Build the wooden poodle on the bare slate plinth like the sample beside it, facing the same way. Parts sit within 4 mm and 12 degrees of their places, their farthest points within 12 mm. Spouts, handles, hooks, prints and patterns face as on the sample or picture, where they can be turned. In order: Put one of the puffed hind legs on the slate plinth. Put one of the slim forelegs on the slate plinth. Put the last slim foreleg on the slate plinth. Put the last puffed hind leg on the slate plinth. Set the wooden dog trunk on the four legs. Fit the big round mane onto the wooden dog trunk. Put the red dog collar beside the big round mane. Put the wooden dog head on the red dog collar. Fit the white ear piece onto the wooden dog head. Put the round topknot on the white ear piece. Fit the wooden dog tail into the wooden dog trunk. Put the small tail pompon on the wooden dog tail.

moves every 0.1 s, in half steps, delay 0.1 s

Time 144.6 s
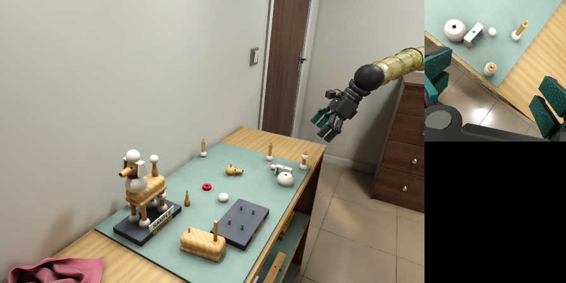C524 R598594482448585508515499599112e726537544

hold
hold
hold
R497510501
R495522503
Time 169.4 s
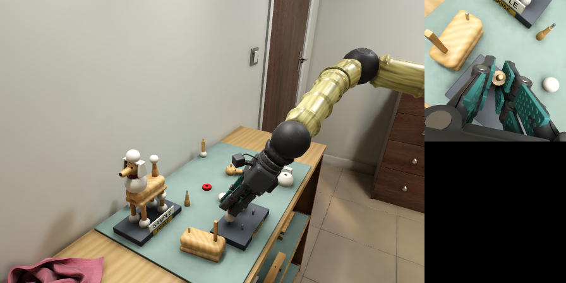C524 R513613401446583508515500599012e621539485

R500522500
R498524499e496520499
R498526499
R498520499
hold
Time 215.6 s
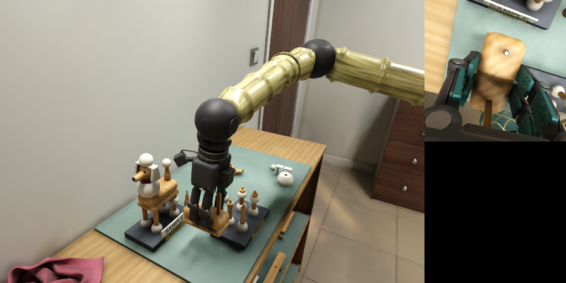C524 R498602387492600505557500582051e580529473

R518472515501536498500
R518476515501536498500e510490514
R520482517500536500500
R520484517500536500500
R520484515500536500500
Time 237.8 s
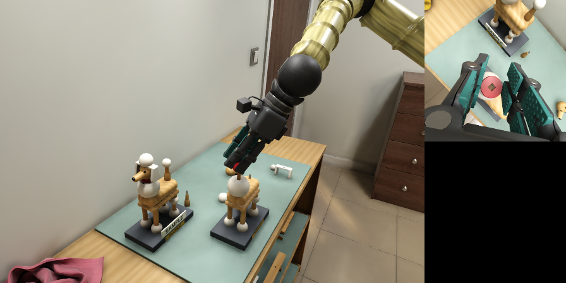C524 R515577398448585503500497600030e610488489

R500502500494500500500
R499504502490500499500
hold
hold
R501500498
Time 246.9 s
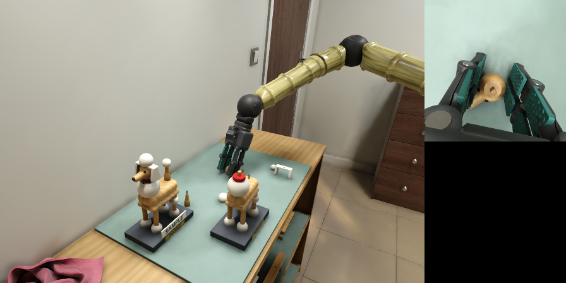C524 R517626473470593477440500580037e637531531

R501462498
R501438496
R501422492500504500500
R499416483500514500500e509470497
R499418472502524501500e504466493
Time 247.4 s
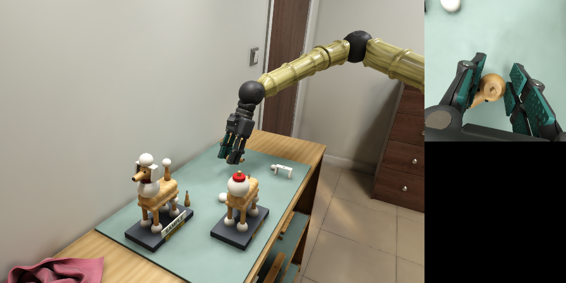C524 R517610471469592478444500583037e640526532

R498430461502530501500
R498444455500534500500
R499460453501536498500
R500468456501538498500
R500474456500538500500
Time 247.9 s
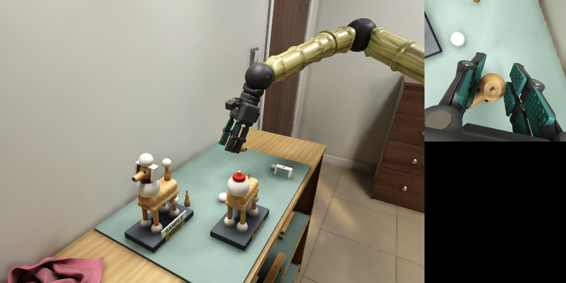C524 R517596460464593490473500596037e637515527

R500478456500536500500
R500480456500536500500
R498480457500538500500
R498480455500538500500
R501480454500536500500
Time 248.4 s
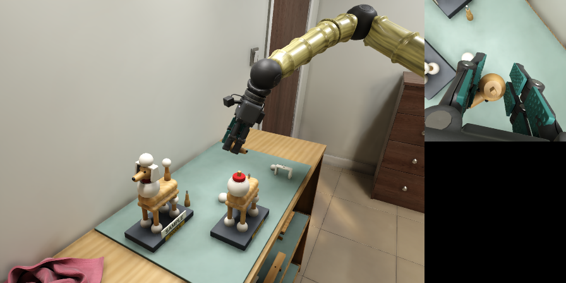C524 R516590448462593503508500600037e629504517

R501480454500536500500
R500480456500536500500
R500480458501536498500
R500478458501536498500e465470452
R500478456500538500500e466472451
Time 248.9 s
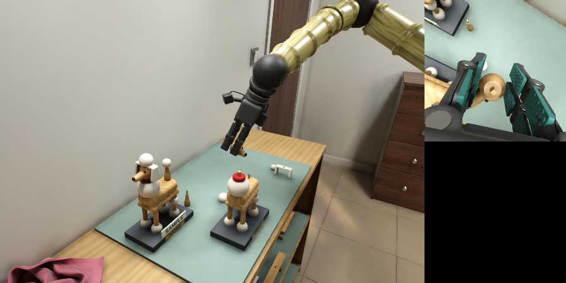C524 R516585436466593515541500591037e620494504

R500482456500538500500
R500480456500536500500
R500478456500536500500
R500480456502536501500
R501482454502536501500
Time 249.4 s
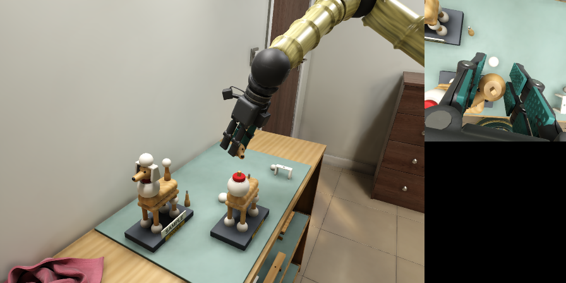C524 R516580425473593526570500571037e612486489

R501480454500538500500
R500480456500536500500
R500480456500536500500
R500480456500536500500
R500480456500536500500
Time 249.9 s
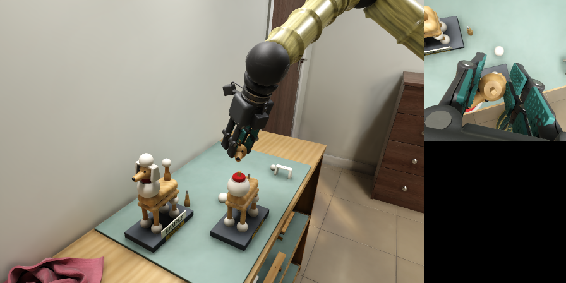C524 R516574412484593534591501542037e605480473

R500484456500536500500
R501494458500536500500
R500506462500532500500
R500520475500522500500
R500530487500510500500
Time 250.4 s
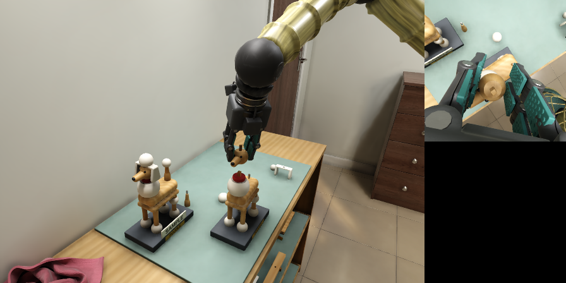C524 R516574402495593537599500514037e599479460

R501520496
hold
R500498500
hold
hold
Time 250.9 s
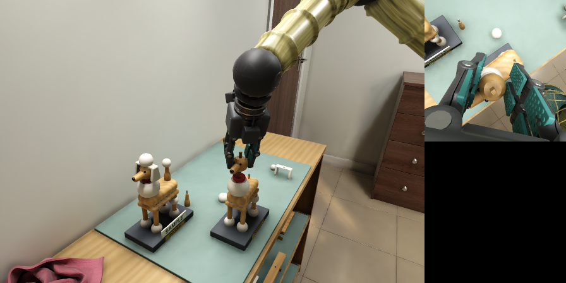C524 R516577402495593537599501512037e598480459

hold
hold
R500500500
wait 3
R501504498500498500500
R501510498500494500500
R500512500
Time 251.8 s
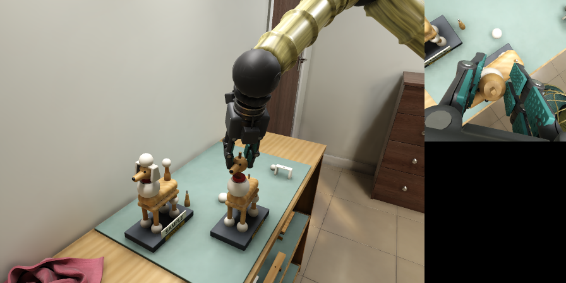C524 R516578402494593537599501514037e598480460

R502510501
R503514499e494510504
R500520500
R499526502
R499526502
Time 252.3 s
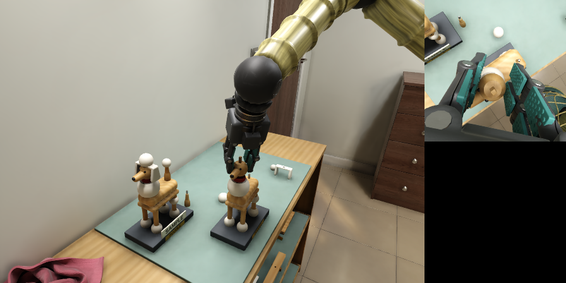C524 R516581402494593537599501515037e596482460

hold
hold
hold
R499510502
R500502500502500501515
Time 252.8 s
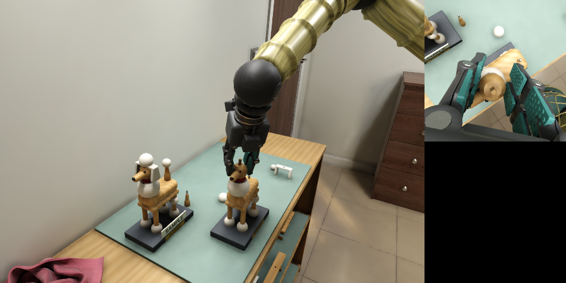C524 R516582402494593537599501515037e596482460

R500500500
hold
hold
hold
hold
R501484496
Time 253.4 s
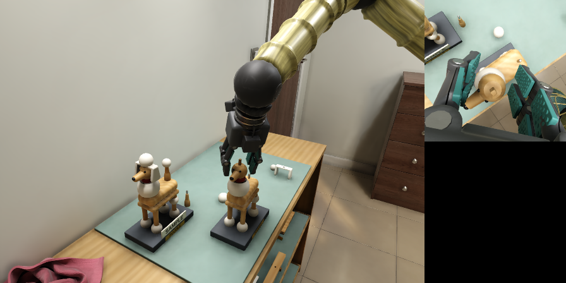C524 R516582402493593537599501515052e596482460

R503464492
R504440489500498500500
R506428489501496498500
R511432499501486498500
R518448510500476500500
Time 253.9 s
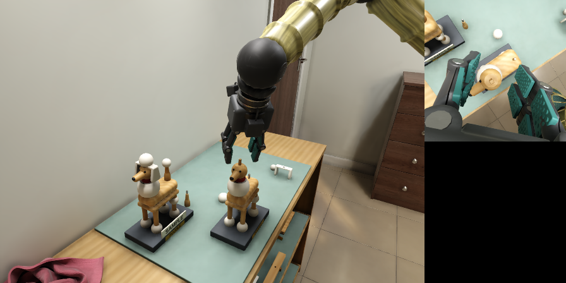C524 R517568400493592537598501518052e602476460

R524474523500470500500
R527496532502466501500
R527514539502464501500
R525522540500464500525e528516567
R526528541500464500500e528522568
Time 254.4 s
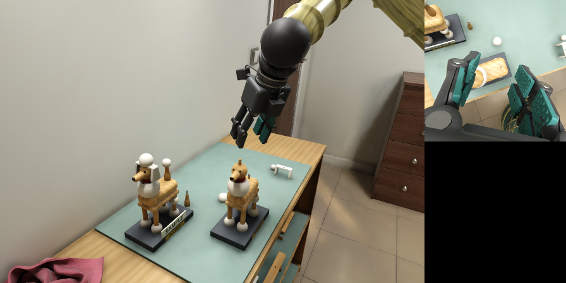C524 R524565408481592534588501547052e611475475

R527530539502464501500e528522567
R527530539502464501500e531522565
R527530539500464500500
R526530541500464500500
R525530540500464500500
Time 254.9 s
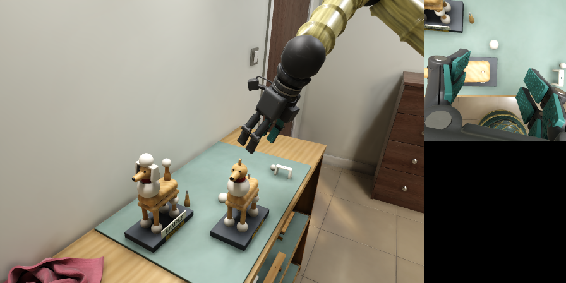C524 R531574418470592526567501574077e620482494

R525530538500464500500
R527530539502464501500
R527530539502464501500
R527530539500464500500
R527530539500464500500
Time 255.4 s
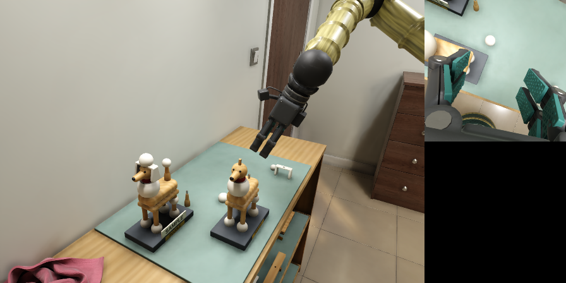C524 R538582429462591515537500593077e631491511

R526530541499464502500
R527530539499464502500
R527532539500464500500
R527530539500464500500
R527530539499464502500
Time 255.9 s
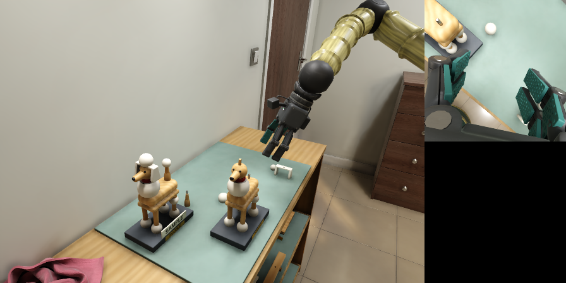C524 R545591440458591501504500600077e647505527

R527530539499462502500
R527530539500462500500
R527530539500464500500
R526530536499464502500
R528530537499464502500
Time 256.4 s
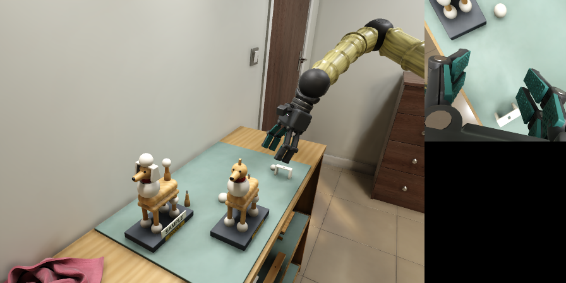C524 R553599451459590486469500595077e664522539

R527530539499464502500
R527530539500464500500
R527530539500464500500
R527530539500464500500
R527530539500464500500
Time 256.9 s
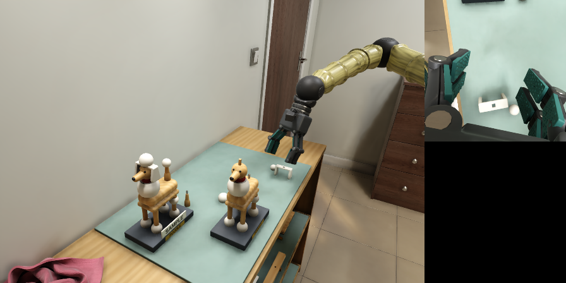C524 R560608462465590472438500579077e679539546

R528528537499464502500
R526528536499466502500
R521524530500470500500
R516518522500478500500
R509510511500488500500
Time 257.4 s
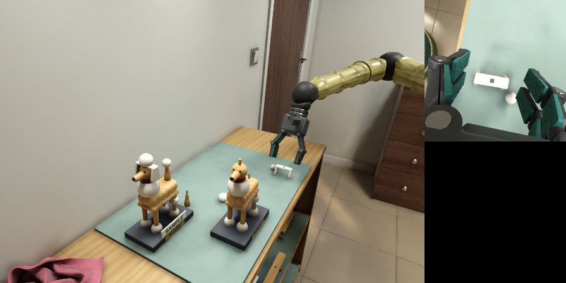C524 R567615472474589462417500556077e688549547

hold
hold
hold
hold
R496510494
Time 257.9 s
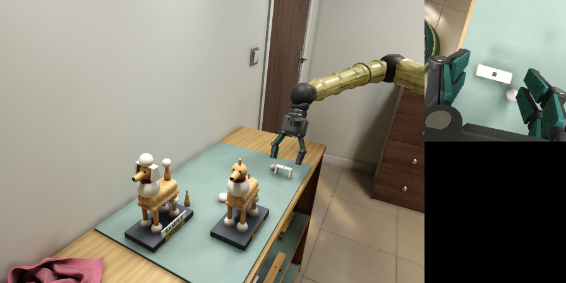C524 R568616473476589461415500553077e689550547

R493524489
R491534484
R491538484500498500500
R492532487
R495522490
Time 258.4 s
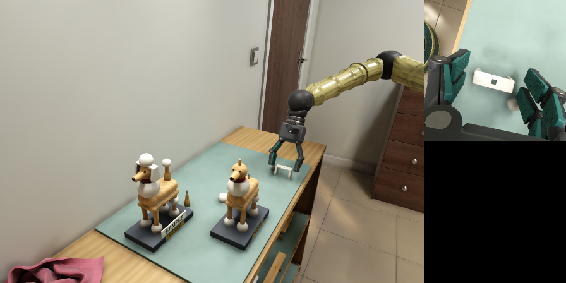C524 R566624470476589461415500553077e682545547

R497508495
R501502498
hold
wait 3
R501498498
hold
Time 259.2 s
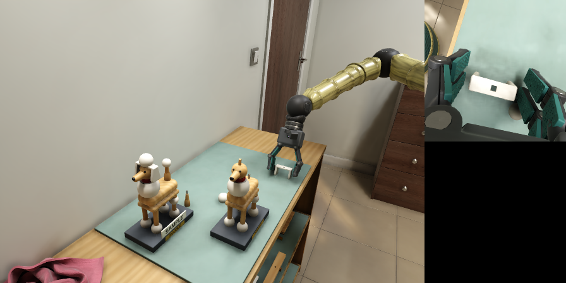C524 R565626469476589461415500553077e681545547

hold
R501498498500500500460
R501498498500500500460
R501498498500500500460
R499500497500500500460
R498500499500500500490
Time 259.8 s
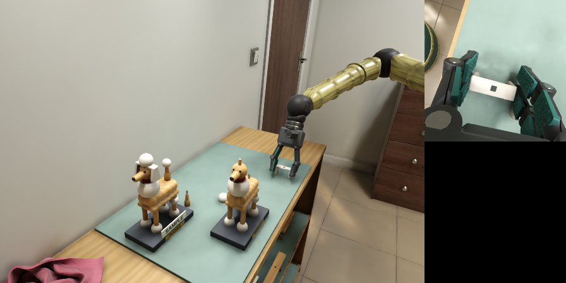C524 R565626469476589461415500553058e681544546

R500500500500500500490
R501500498500500500490
hold
hold
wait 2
R501482498
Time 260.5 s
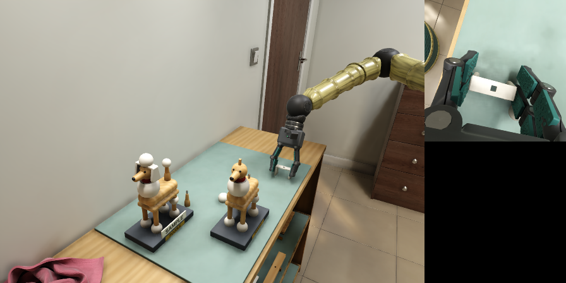C524 R565626469476589461415500553058e681544546

R497462495
R491438489
R484422478
R475420462
R463428445e443440483
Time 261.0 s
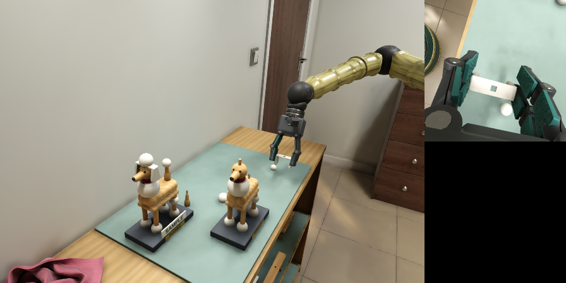C524 R562609464476589461415500553058e678538545

R453440432e426430475
R447450421e414424467
R444454416499498502500
R444456416
R443456418
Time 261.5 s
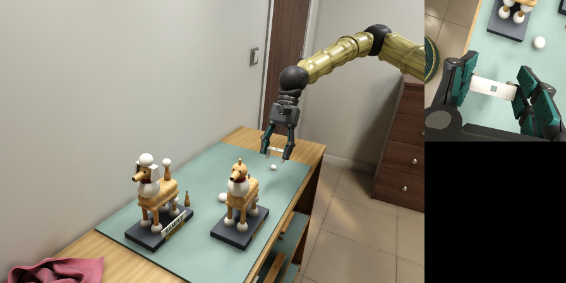C524 R548595443477589461414500552058e655518536

R444456416
R444458416500498500500
R444456416
R441456417
R441456417
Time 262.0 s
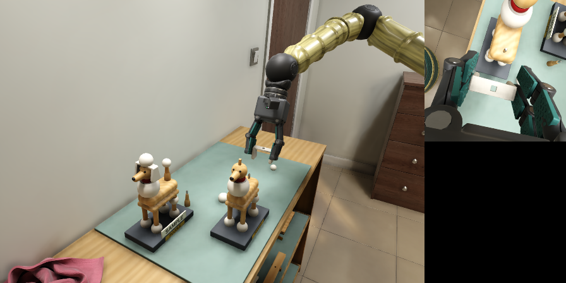C524 R532583421477589461414500551058e633504519

R444458416
R445456418499498502500
R451462426
R458470437
R470488456
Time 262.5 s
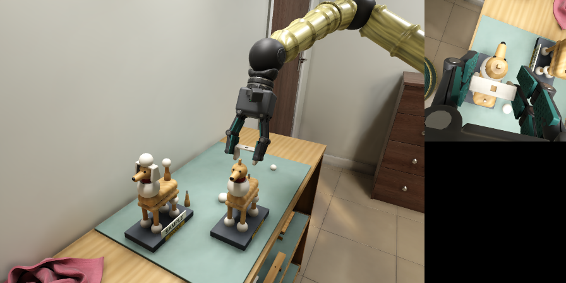C524 R518573400478589461413500550058e616496502

R485508476
R494510492
R499504497
hold
hold
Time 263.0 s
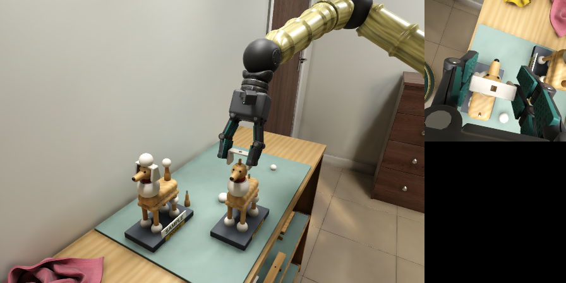C524 R516574397477589461414500550058e613496499

R500508500500498500500
R499516502
R499516502
R502514501
R503514499
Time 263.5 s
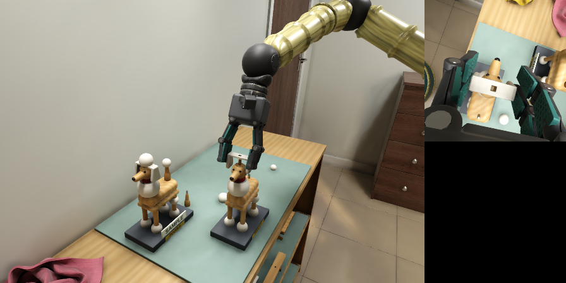C524 R516577397478589460413500549058e613498500

R501516498
R501518498
R501520498
R499518497
R499518497
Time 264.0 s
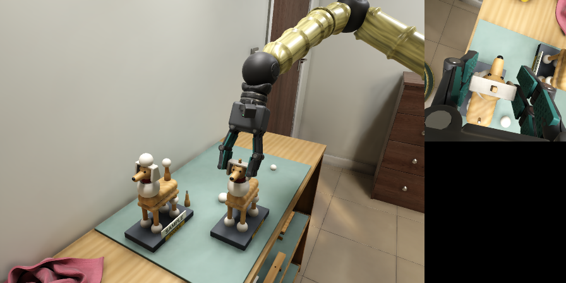C524 R516582397478589460413500550058e611499500

hold
hold
R500506500
R500500500500500500514
R500500500
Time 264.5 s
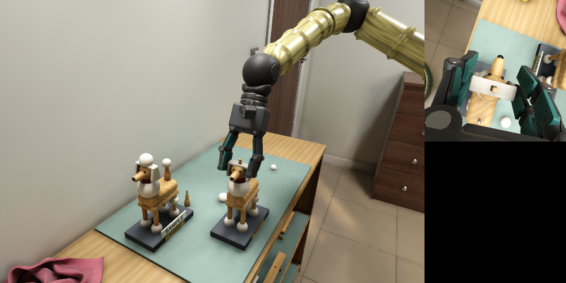C524 R516582397477589460413500550061e612499500

hold
hold
hold
R500498500
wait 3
R501482503e508490501
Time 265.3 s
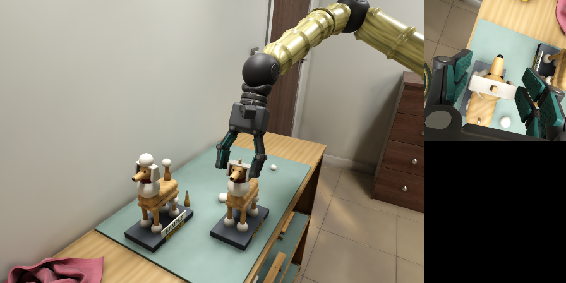C524 R516582397477589460413500550072e612499500

R503464509500502500500e516482503
R506448521503512497500
R506446532506522496500
R501460536508528494500
R496480537511532493500
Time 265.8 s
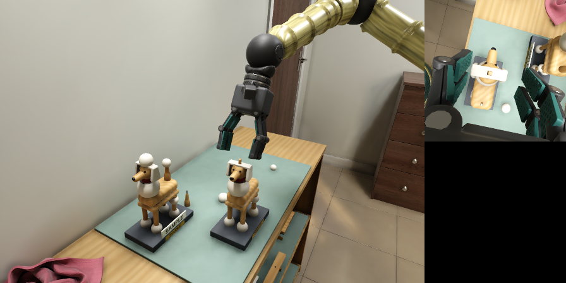C524 R517570404475591467421500561072e618490500

R495494534511534491500
R495502532510536491480
R495508532510536491500
R494514532510536491500
R494518532508536490500
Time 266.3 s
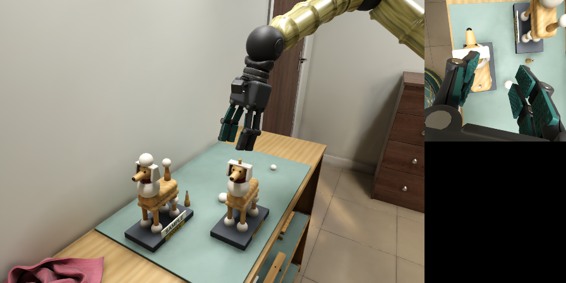C524 R515572413475595484446500584052e620481493

R494518530506534489500
R494518530506534489500
R492520529506536487500
R493520527504536487500e486486468
R495520528504534489500
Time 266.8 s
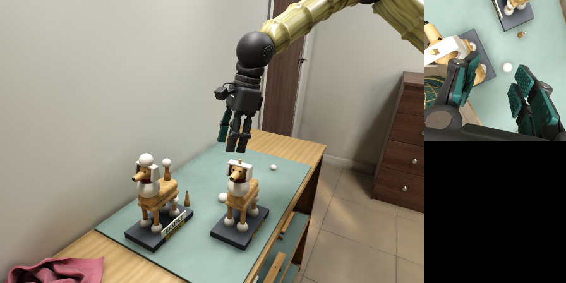C524 R513577421482598495477501597052e617477486

R494520530504534489500
R495526528502534488500
R492532529502536488500
R493536527500536487500
R495544528499534489500
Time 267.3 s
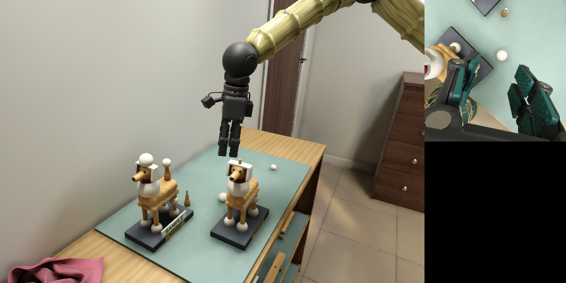C524 R511585429493600500510500599052e612478481

R495556528499532489500
R496566520499524491500
R498574512499516496500
R500574506499508497500
R501570503
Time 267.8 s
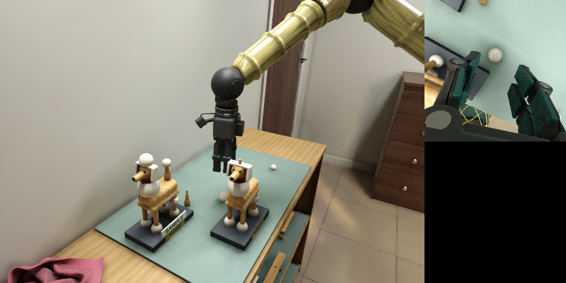C524 R510603434501600500530500595052e604487480

R500572500e475526492
R501570498
R501558498
R501542498
R502522501
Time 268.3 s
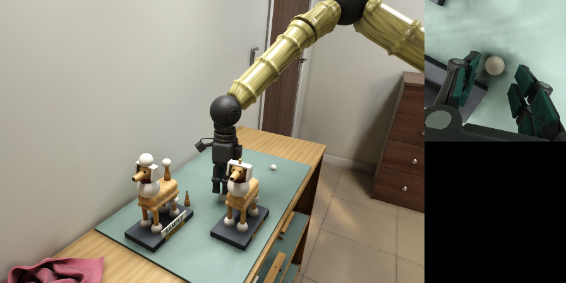C524 R510620434501600500530500595052e598494478

hold
R501498498
hold
hold
R500510500
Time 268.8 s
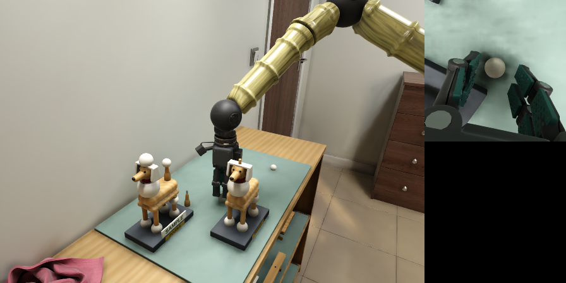C524 R510621434500600500530500595052e598494478

R501520498
R501528498501500503500
R501530498
R501524498
R500516500
